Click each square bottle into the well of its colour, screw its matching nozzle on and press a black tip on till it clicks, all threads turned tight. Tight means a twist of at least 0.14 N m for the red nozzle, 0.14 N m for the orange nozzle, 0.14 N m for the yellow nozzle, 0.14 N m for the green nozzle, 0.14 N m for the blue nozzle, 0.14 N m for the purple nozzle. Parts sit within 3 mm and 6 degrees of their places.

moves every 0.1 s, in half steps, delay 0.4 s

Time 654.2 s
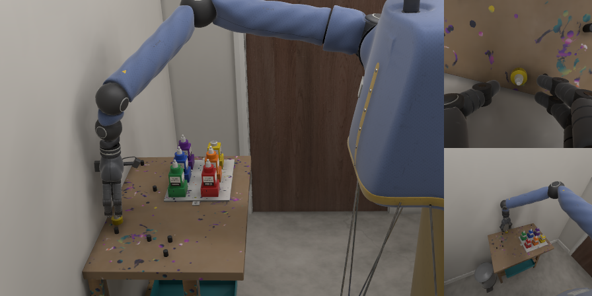C527 R400720590491600501512502401057t500460677i515539678m485539678e475589663

hold
hold
R499520496500498500500t500508500i500492500m500492500
R499542496t500512500i500489500m500488500
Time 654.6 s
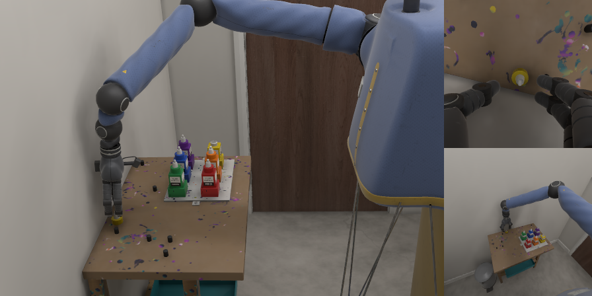C527 R400720590491600501512502401057t500460677i515539678m485539678e475588663

R501548497t500512500i500489500m500488500
R499534498500498500500t500512500i500489500m500488500
R501522497t500503500i500497500m500498500
R503510497t500505499i500497500m500496499
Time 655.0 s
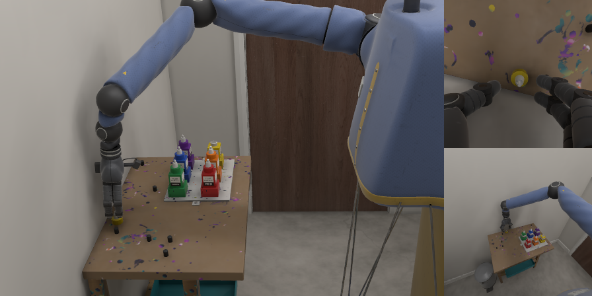C527 R400723590491600501513502401050t500463677i515536678m485536678e475589663

R504502499t500510496i500493498m500492497
Rt500516494i500488496m500487496
Ri500488496
Rt500514495
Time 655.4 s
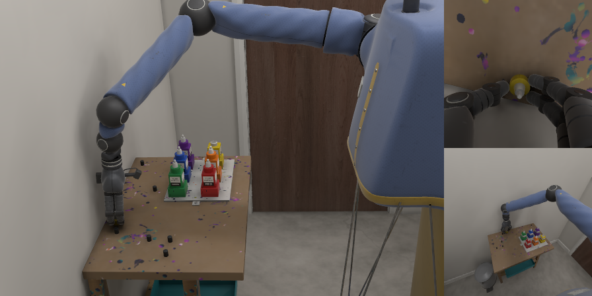C527 R400730590491600500514502401029t500474677i515526678m485525678e474595661

hold
Rm500489497
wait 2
R504484501500498500500e501490496
R508468506500492500500
R518454517500478500500
R533452531500462500500
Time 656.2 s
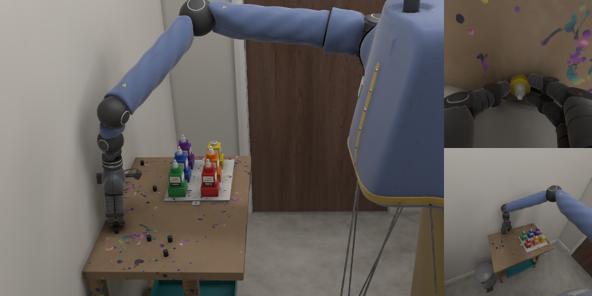C527 R400731590491600500514502401024t500477675i515524677m485523677e474596662

R550446549500444500500
R562444560501430497500e536434570
R565442565501422497500e540442577
R568442566501420497500e544460589
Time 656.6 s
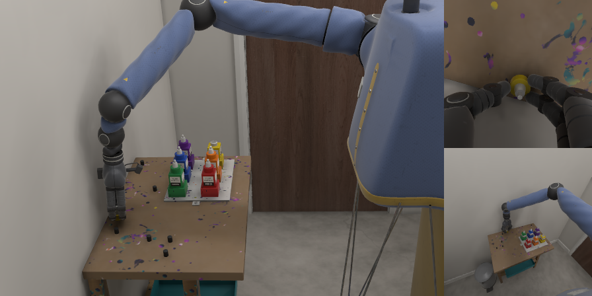C527 R402724593491600499525502403024t500477675i515524677m485523677e477588667

R568442566499420498500
R566442567501420497500e551468584
R565442565501420497500e551474580
R568446566501420497500
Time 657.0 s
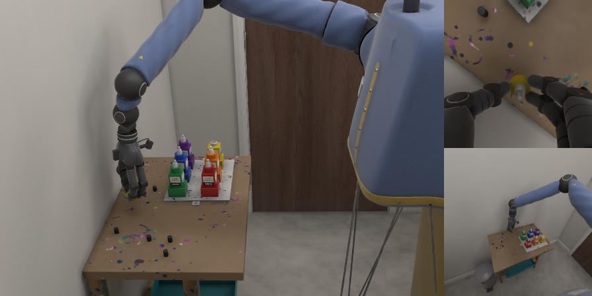C527 R415713605492600496569502428024t500477675i515524677m485523677e486575685

R568450566501418497500e554480575
R570460568501418497500e551492572
R571478569501416497500e548504571
R569490570502416499500e545516567
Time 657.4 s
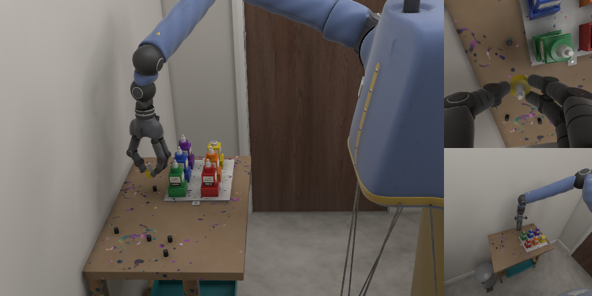C527 R429701619496600493598502478024t500477675i515524677m485523677e498567703

R571500569502416499500e546514563
R570502568502416499500e546524565
R570502568502416499500e548526562
R571506569504416499500e549512553
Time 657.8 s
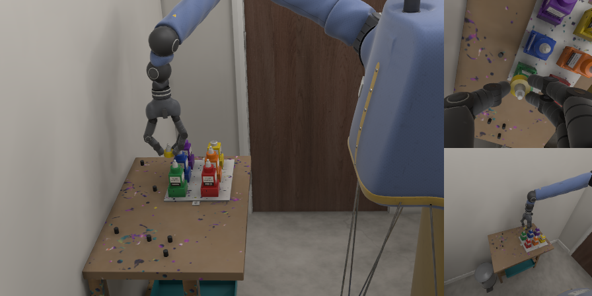C527 R444695634501600492593502538024t500477675i515524677m485523677e509566719

R571506569502416499500e553498546
R570506566502416499500e555496545
R566510561502422499500e553506548
R557514553502432499500e546536552
